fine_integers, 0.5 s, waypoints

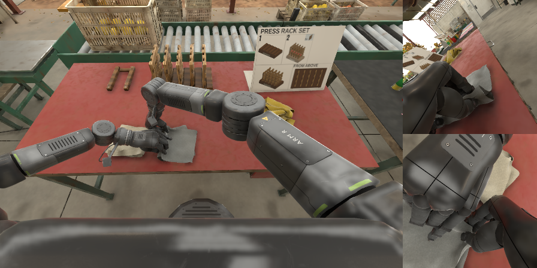R 443 167 832, 2 -42 -91, -5 90 -42, 1, tips 16 37 125, 22 53 126, 3 53 126, -13 50 122, -28 52 110. L 344 160 832, 2 -42 -91, -5 90 -42, 0, tips 14 -38 124, 21 -51 126, 2 -51 125, -13 -50 122, -28 -86 110. Base. Head 0 57. Camera 68 4 1415, 53 0 -85, 0 -100 0
44332,16677,83233,-775,30569,-6808,97,1597,3711,12450,2160,5333,12640,337,5284,12568,-1298,5026,12188,-2828,5164,10960,34378,16039,83197,-859,30541,-6809,0,1430,-3777,12418,2127,-5125,12594,188,-5126,12528,-1290,-4960,12208,-2814,-8628,11014,0,0,0,12,10016

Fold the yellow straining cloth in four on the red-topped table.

44342,16658,83237,-774,30570,-6814,4018,1511,1963,12424,2081,7327,12538,431,7336,12535,-1247,7291,12153,-2818,7510,10948,34374,16036,83193,-866,30537,-6823,3999,1520,-1994,12392,2120,-7419,12498,363,-7315,12508,-1227,-7418,12128,-2732,-7570,10872,-1,2,0,38,10008
